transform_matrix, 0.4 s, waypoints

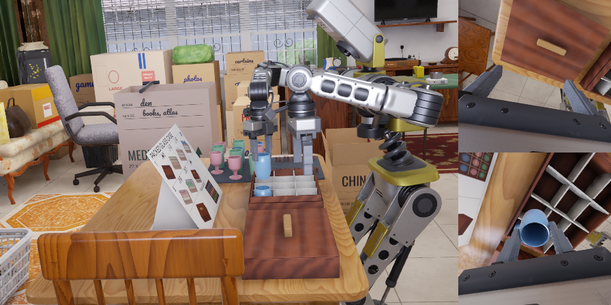R 419 58 934, 0 0 -100, -82 -57 0, 50. L 377 460 1012, 0 0 -100, -3 -100 0, 110. Base. Camera 642 1634 1354, -7 -97 -25, -99 9 -6
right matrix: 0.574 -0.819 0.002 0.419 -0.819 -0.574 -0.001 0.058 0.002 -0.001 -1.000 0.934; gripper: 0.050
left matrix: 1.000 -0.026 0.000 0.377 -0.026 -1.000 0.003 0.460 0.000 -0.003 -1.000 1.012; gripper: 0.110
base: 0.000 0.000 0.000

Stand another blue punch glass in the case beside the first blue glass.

right matrix: 0.574 -0.819 0.001 0.419 -0.819 -0.574 -0.002 0.058 0.002 0.000 -1.000 0.896; gripper: 0.044
